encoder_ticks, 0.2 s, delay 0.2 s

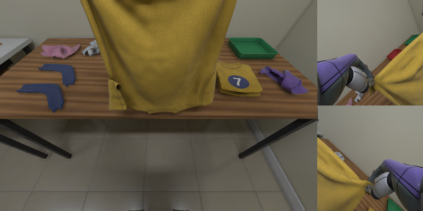R joints 148 49 -63 109 84 -92 46, 495 -143 455, 26 7 -96, 93 26 27, 0, tips 19 47 122, 21 61 127, 4 48 122, -13 49 122. L joints 150 51 -65 110 84 -91 46, 492 153 455, 26 -7 -96, -93 24 -27, 0, tips 20 -50 120, 21 -62 127, 4 -49 123, -13 -49 122. Torso joints 343. Base. Head 0 52. Camera 185 -1 436, 62 0 -78, 0 -100 0
3734,2609,1332,3290,3000,1004,2571,0,19,47,122,21,61,127,4,48,122,-13,49,122,3752,2633,1313,3299,3007,1011,2570,0,20,-50,120,21,-62,127,4,-49,123,-13,-49,122,343,0,0,2048,2048,2636

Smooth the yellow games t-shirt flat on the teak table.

3707,2563,1286,3315,2959,1029,2635,0,22,80,100,19,30,112,5,43,119,-13,49,122,3696,2707,1304,3316,3007,1052,2513,0,21,-79,101,19,-30,112,5,-41,119,-13,-49,122,342,0,0,2048,2047,2636
